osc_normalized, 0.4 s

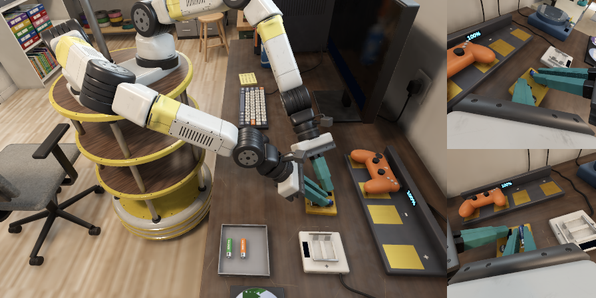R 890 123 44, 58 48 -66, 64 -77 0, 12. L 875 175 35, 71 -25 -66, -33 -94 0, 0. Camera 1066 -326 648, -58 44 -68, 66 75 -7

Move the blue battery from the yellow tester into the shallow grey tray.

[-0.017, -0.059, 0.199, 0.000, 0.000, -0.036, 1.00, 0.002, 0.003, 0.025, 0.000, 0.000, 0.000, 1.00]
